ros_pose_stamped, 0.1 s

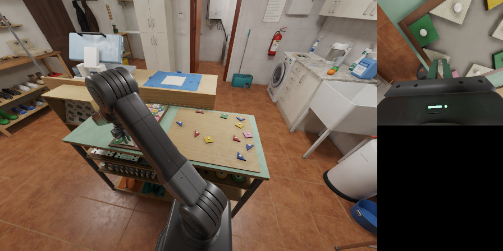R 383 502 38, 0 0 -100, 92 -38 0, 12. Base. Head 11 42. Camera -87 19 666, 73 14 -67, 20 -98 0
pose: {position: {x: 0.3827, y: 0.5023, z: 0.0376}, orientation: {x: 0.831, y: 0.556, z: 0.001, w: 0.001}}
gripper: {position: 0.0121}
base: {forward: 0.0000, left: 0.0000, turn_left: 0.000}
head: {pan: 0.197, tilt: 0.732}

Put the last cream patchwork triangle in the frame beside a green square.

pose: {position: {x: 0.3809, y: 0.5017, z: 0.0308}, orientation: {x: 0.831, y: 0.556, z: 0.001, w: 0.001}}
gripper: {position: 0.0001}
base: {forward: 0.0000, left: 0.0001, turn_left: 0.000}
